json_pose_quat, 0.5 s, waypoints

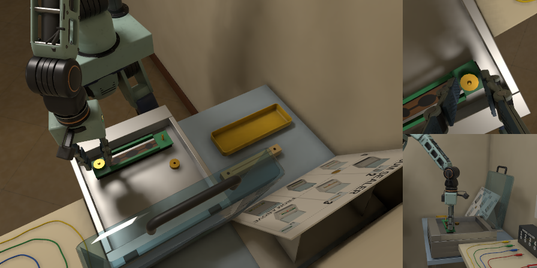R 386 -195 168, -1 1 -100, -40 -92 0, 35. Base. Camera 820 -252 805, -43 39 -81, 63 77 4
{"arm": {"position": [0.386, -0.195, 0.168], "rotation": [0.003, -0.979, 0.203, 0.003], "gripper": 0.035}, "base": [0.000, 0.000, 0.000]}

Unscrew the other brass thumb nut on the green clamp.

{"arm": {"position": [0.386, -0.195, 0.166], "rotation": [0.003, -0.995, 0.096, 0.004], "gripper": 0.001}}
